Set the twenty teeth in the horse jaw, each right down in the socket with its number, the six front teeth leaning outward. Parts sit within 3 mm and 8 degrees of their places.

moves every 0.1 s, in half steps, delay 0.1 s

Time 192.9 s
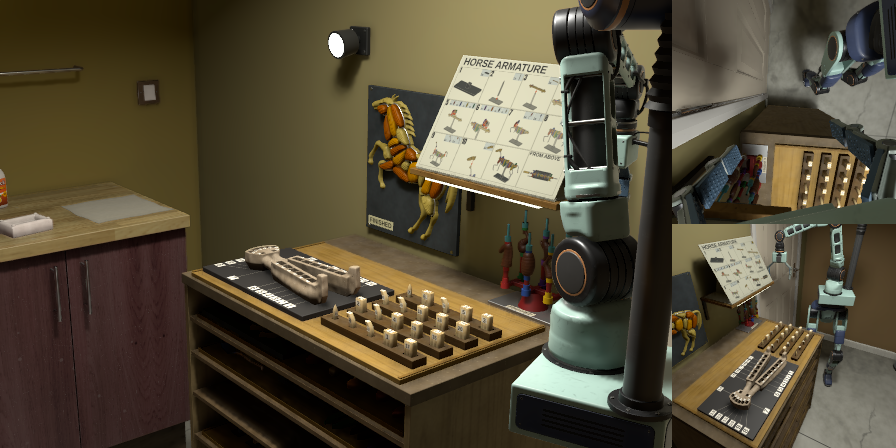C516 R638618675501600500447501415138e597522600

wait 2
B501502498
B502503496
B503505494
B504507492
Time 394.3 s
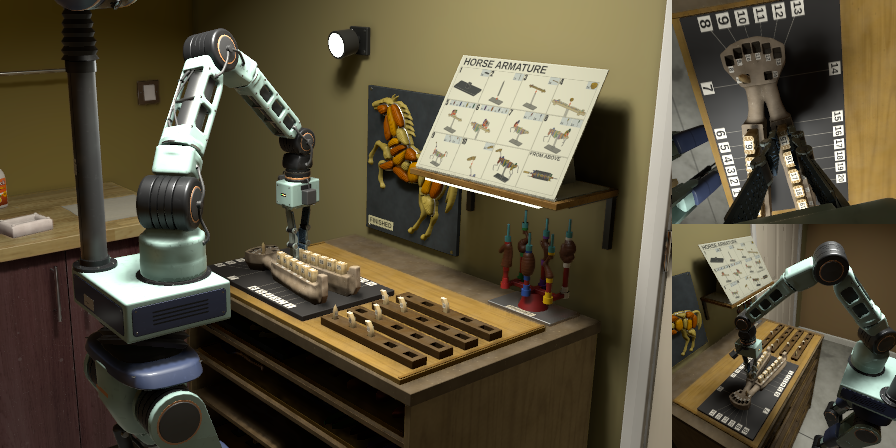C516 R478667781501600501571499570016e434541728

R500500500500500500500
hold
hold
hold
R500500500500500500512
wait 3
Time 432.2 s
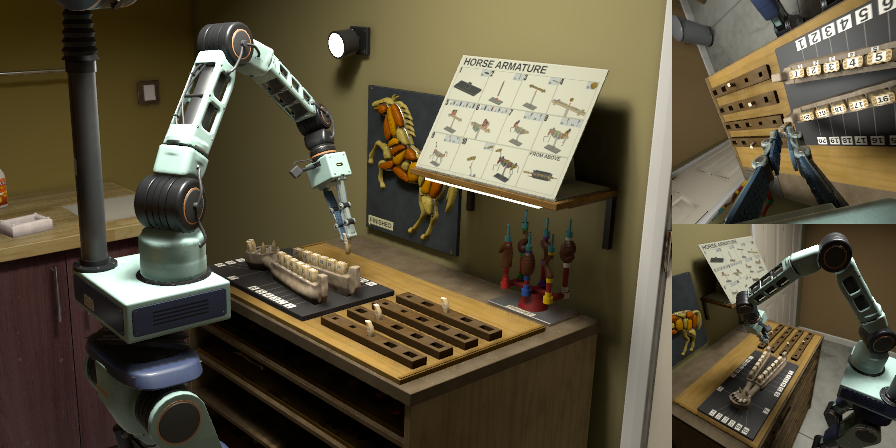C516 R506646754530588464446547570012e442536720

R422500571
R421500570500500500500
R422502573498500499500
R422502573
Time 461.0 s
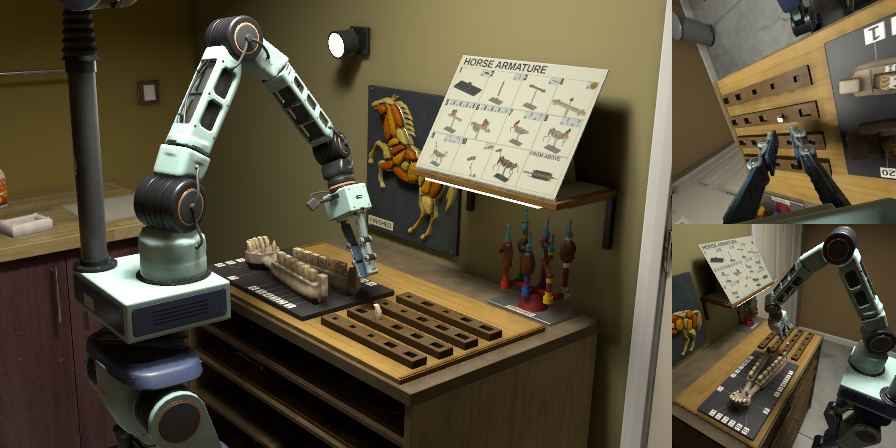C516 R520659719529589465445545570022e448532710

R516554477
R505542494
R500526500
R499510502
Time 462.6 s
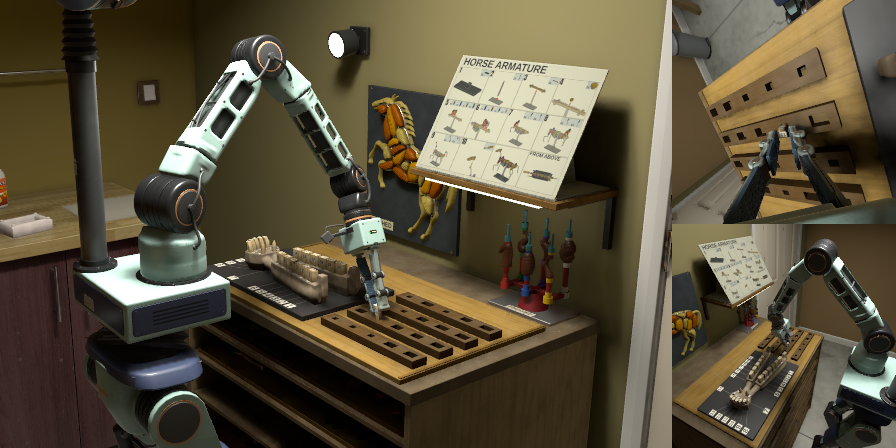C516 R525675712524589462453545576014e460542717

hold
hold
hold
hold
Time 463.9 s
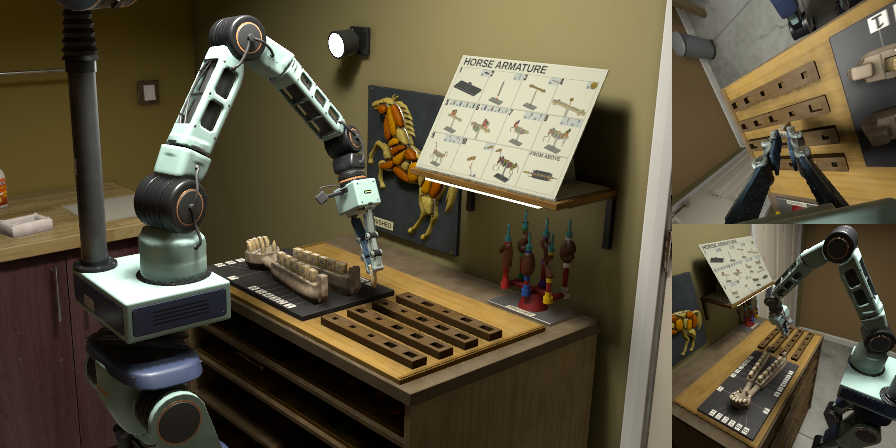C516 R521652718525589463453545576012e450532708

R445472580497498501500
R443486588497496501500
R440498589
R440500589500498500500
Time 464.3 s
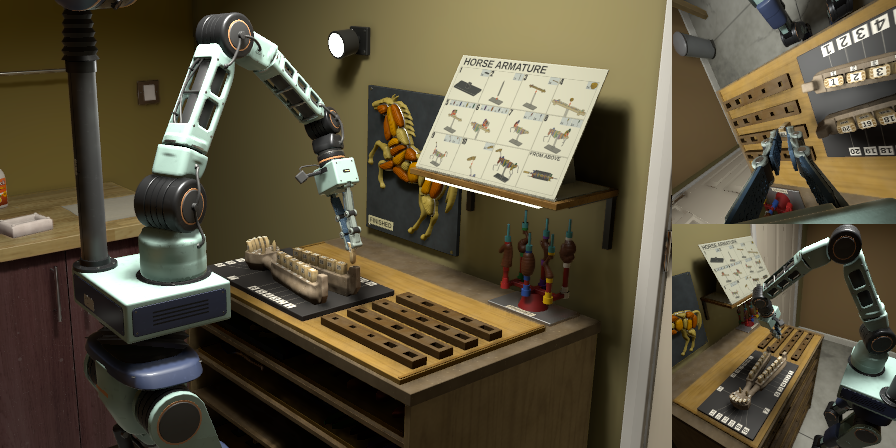C516 R509646736525589462451545574012e444530710

R441502587502496501500
R442502585
R441502587500498500500
R441502587500496500500
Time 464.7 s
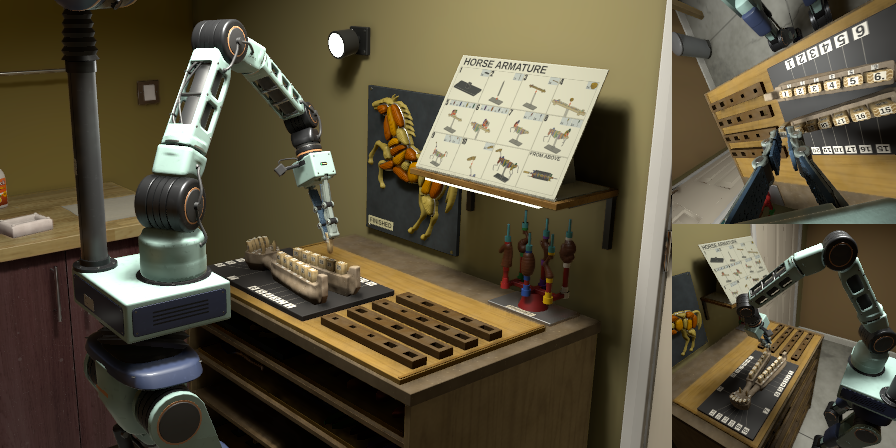C516 R496646756526589463449545573012e440534718

R441502587
R441500587
R443500588500496500500
R440502589
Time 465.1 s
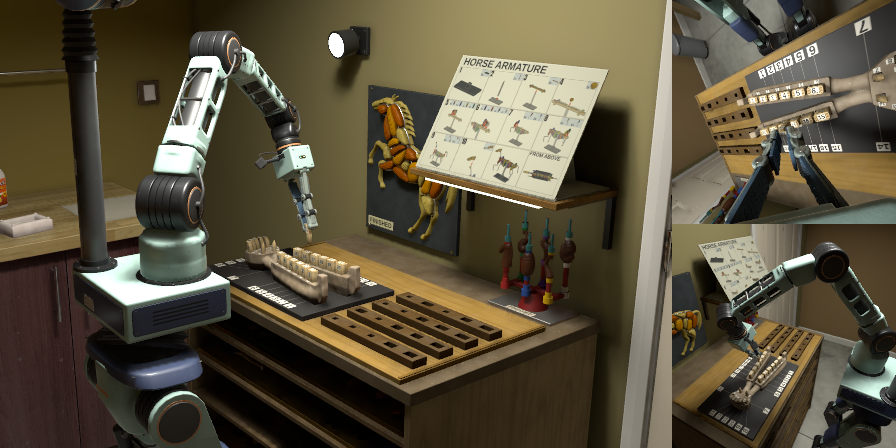C516 R483646775527589463448545572012e436540727

R441502587500496500500
R440502589
R443504588502498501500
R445510584502498501500
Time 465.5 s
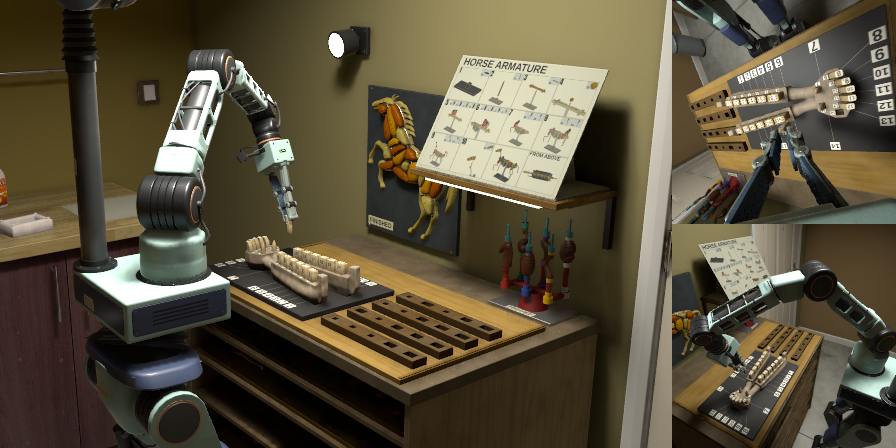C516 R472646792528589464446546571012e432551739

R450524573
R460538558501498498500
R479546534
R493550514
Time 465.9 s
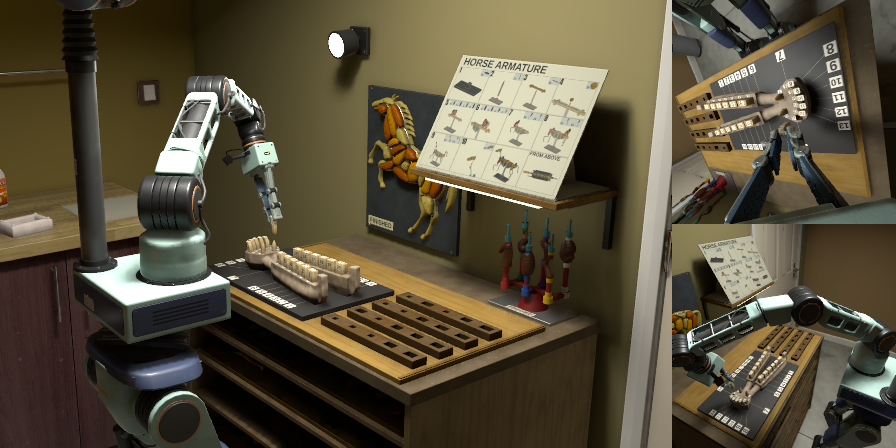C516 R460653810528589464445546570012e429566750

R501538503
R500524500
R501510498
hold
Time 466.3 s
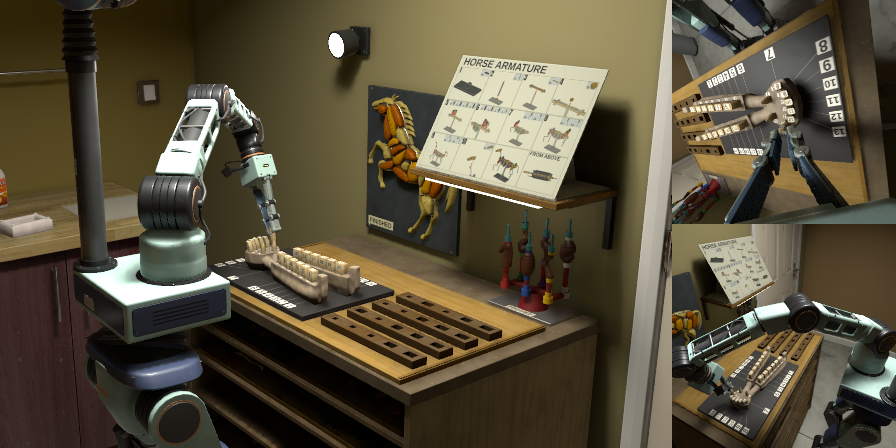C516 R460660810528589464445545570012e428571752

hold
R500500500
R500502500
R500506500
R500512500502500501500
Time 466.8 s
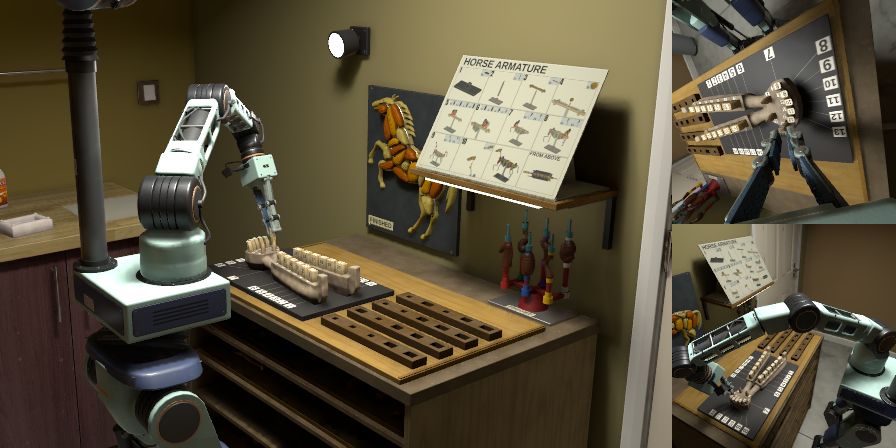C516 R460660810528589465445545570012e428571752

R500520500
R501524498
R502524501
R502518501
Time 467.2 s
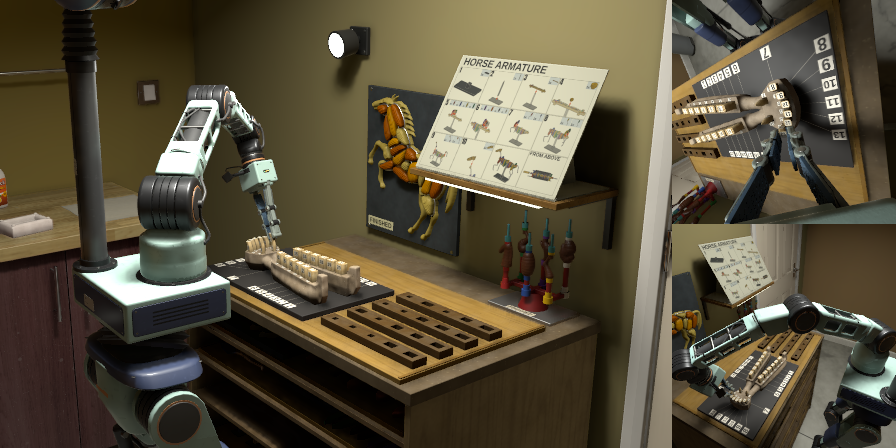C516 R460664810528590465445545571012e429572752

R500510500
hold
hold
R500502500
hold
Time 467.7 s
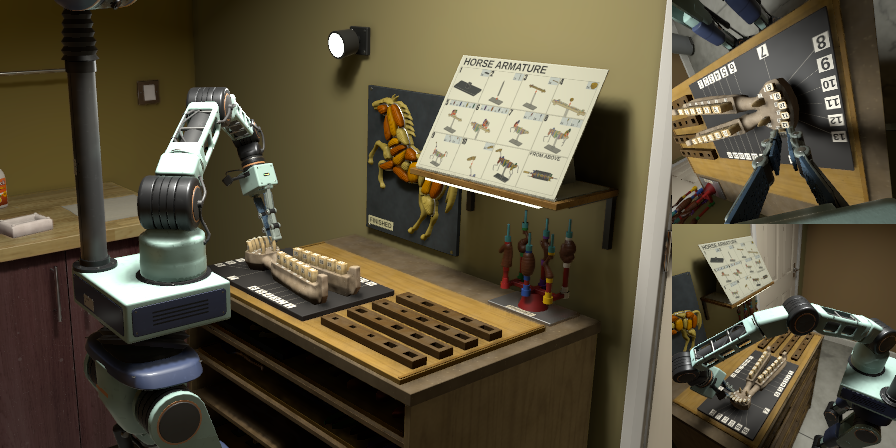C516 R460665810528589465445545571012e429573753

hold
hold
R500500500
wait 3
R500500500500500500510
hold
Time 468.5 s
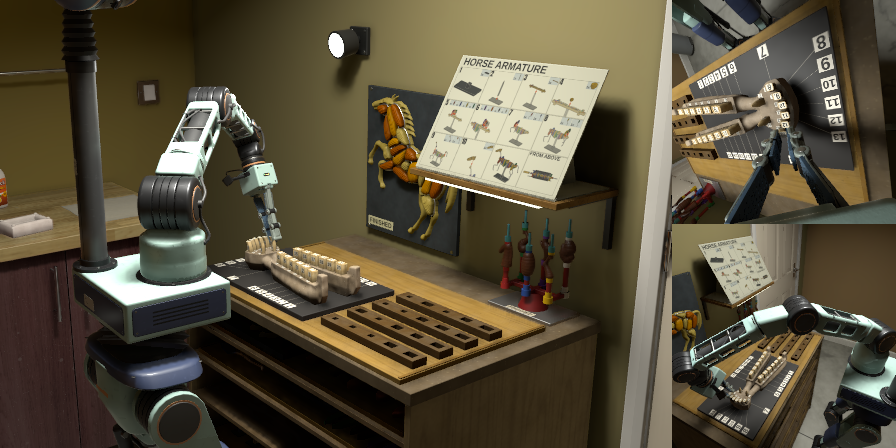C516 R460665810528590465445544571012e429573753

hold
hold
hold
hold
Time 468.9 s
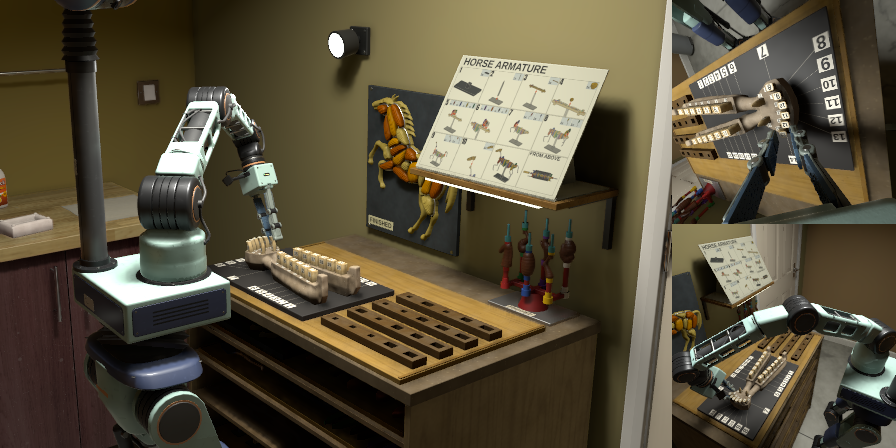C516 R460665810528590465445544571022e429573753

R496490504
R490476511500500500540
R479446516500500500540
R471422514500500500540
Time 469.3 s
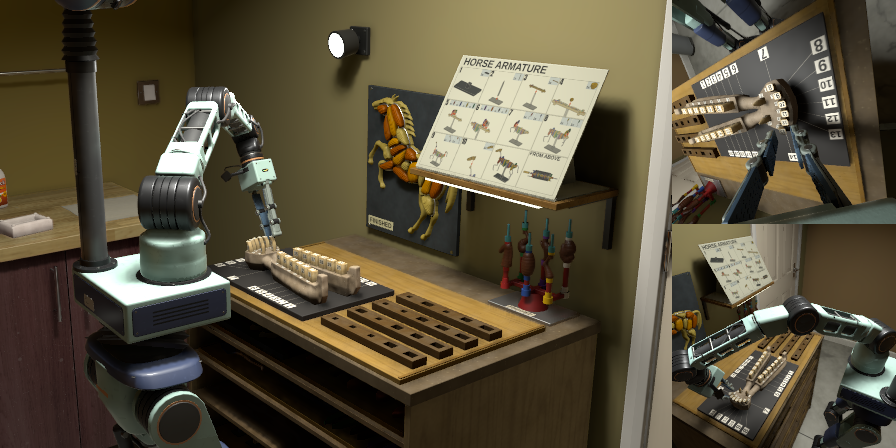C516 R459662812528590465445544571030e428573753

R463406502500500500540
R462410486499500502540
R466422479500500500540
R472440480498500499540
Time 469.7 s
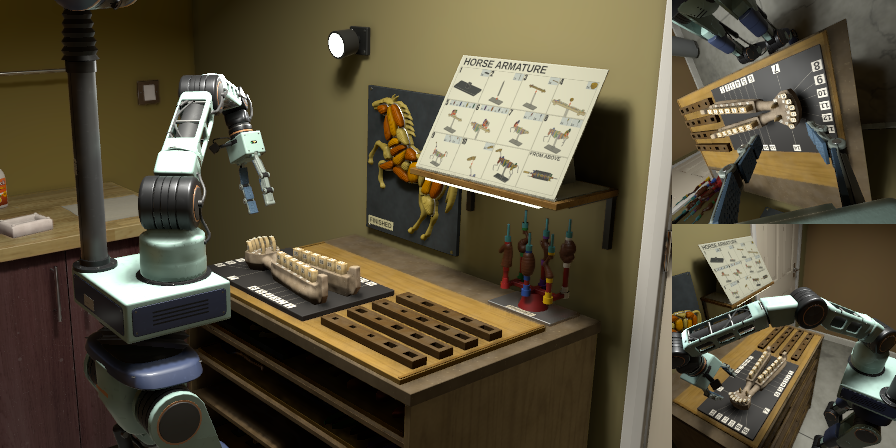C516 R451642811527590466445544571084e425566750

R482462487498500499540
R491478491497500501532
R496490496
R498496499500500500500
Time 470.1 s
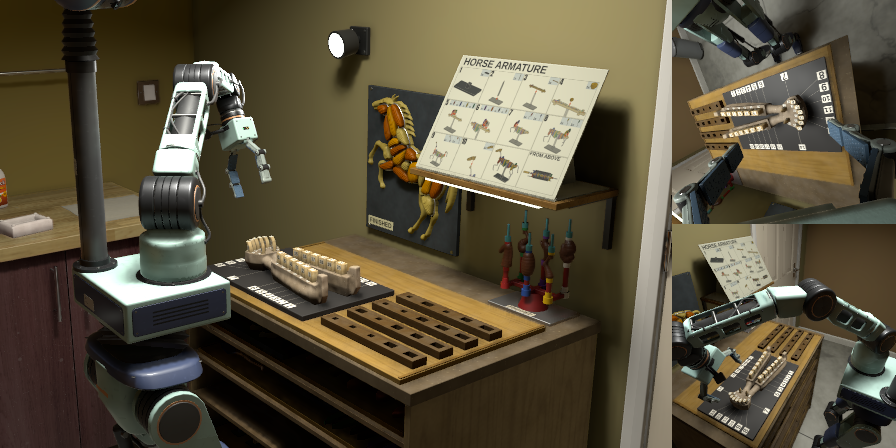C516 R447634809528590465444545570138e422559746

hold
hold
hold
hold
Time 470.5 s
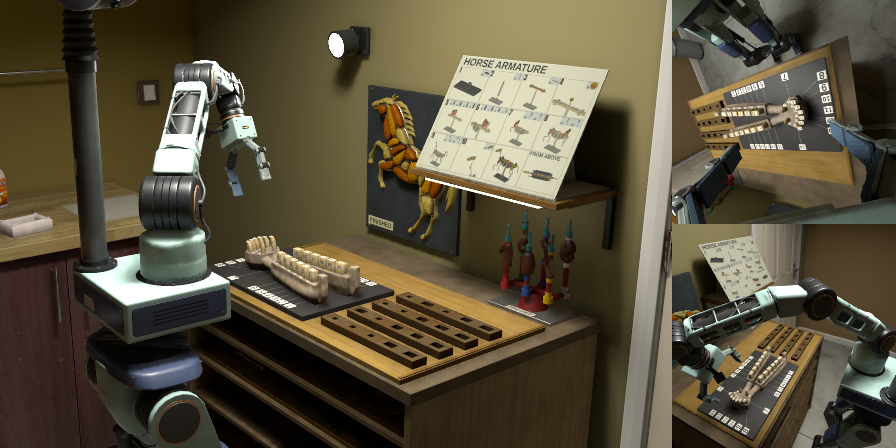C516 R447634809528590465445545570138e422559746

hold
hold
hold
hold
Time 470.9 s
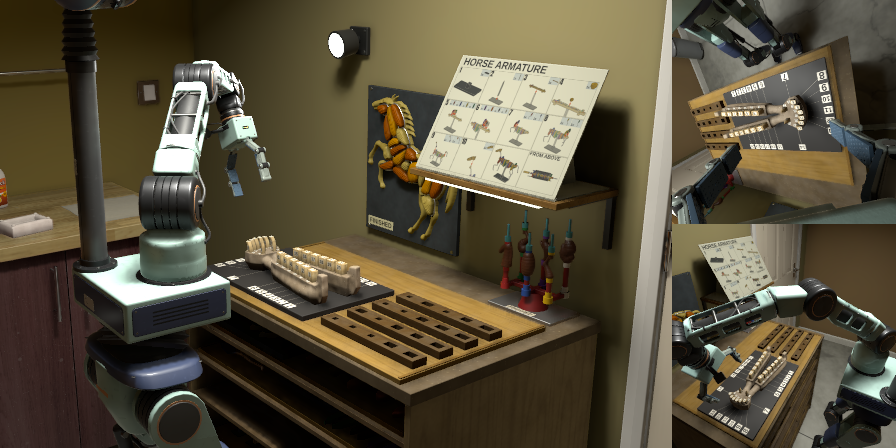C516 R447634809528590465445545570138e422559746

hold
hold
hold
hold
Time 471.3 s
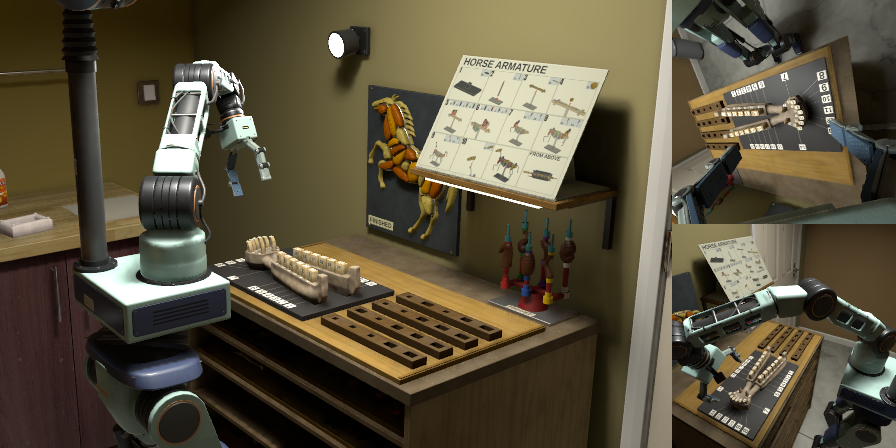C516 R447634809528590465445545570138e422559746

done
